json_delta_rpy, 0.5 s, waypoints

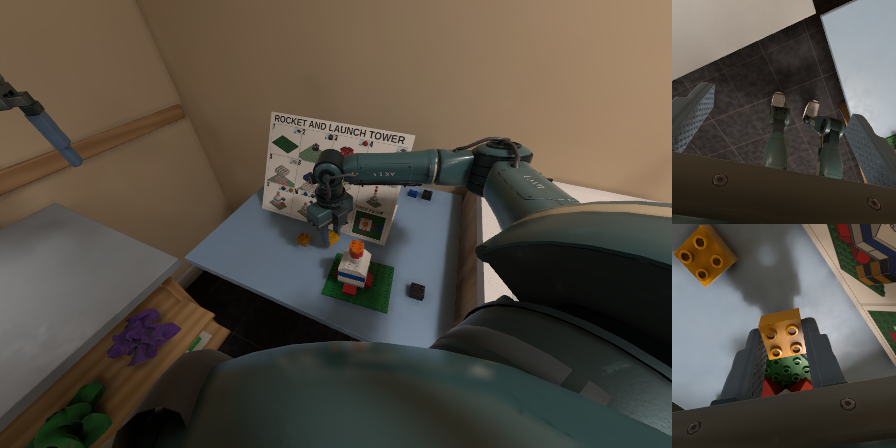R 455 -230 850, 0 1 -100, 20 -98 0, 30. L 559 208 1140, 0 1 -100, 0 -100 -1, 110. Base. Head -30 46. Camera 99 -40 1309, 60 -35 -72, -50 -87 0

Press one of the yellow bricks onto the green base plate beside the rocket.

{"right": {"position": {"x": -52.7, "y": -97.1, "z": 59.8}, "rotation": {"roll": -0.4, "pitch": -0.1, "yaw": -23.0}, "grip": 0.18}, "left": {"position": {"x": 0.1, "y": -0.2, "z": 0.0}}, "base": {"forward": 0.1, "left": 0.2, "turn_left": 0.0}}
